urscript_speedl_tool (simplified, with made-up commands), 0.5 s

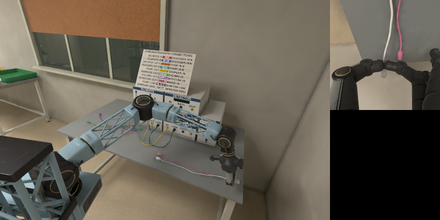R 396 723 623, 30 95 -7, 47 -8 88, 0, tips 0 -14 158, 30 106 170, 0 8 161, -30 106 170. Base. Camera 774, 2 45 89, 100 -4 0

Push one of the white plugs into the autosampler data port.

speedl(in_tool([0.131, 0.081, -0.117, -0.16, 0.08, -0.67]), a=5)
rq_move(255)
set_thumb([0.000, 0.000, 0.000])
set_index([0.000, 0.007, -0.005])
set_middle([0.000, 0.000, 0.000])
set_ring([0.000, 0.009, -0.005])
set_base([0.000, 0.000, 0.000])
